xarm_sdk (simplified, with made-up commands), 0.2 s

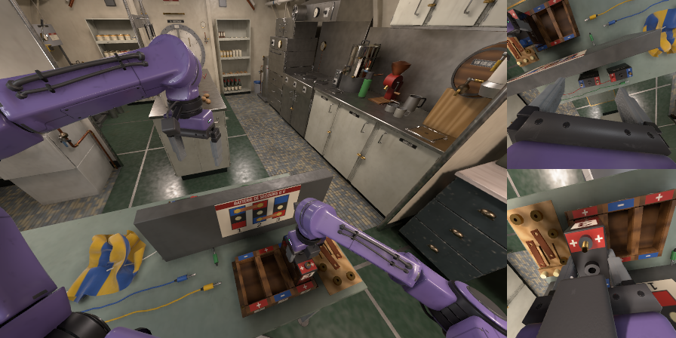R 393 -77 132, 1 1 -100, -49 87 1, 56. L 455 232 424, 0 0 -100, 0 100 0, 94. Base. Head 12 41. Camera 134 17 693, 74 16 -66, 21 -98 0
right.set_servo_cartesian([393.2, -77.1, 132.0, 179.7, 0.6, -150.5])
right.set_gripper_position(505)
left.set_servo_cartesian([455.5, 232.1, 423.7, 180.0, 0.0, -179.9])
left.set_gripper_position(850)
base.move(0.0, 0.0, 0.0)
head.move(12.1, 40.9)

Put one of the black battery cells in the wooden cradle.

right.set_servo_cartesian([392.4, -77.2, 126.9, 179.7, 0.6, -150.5])
right.set_gripper_position(366)
left.set_servo_cartesian([454.2, 232.5, 424.2, 180.0, 0.0, -179.9])
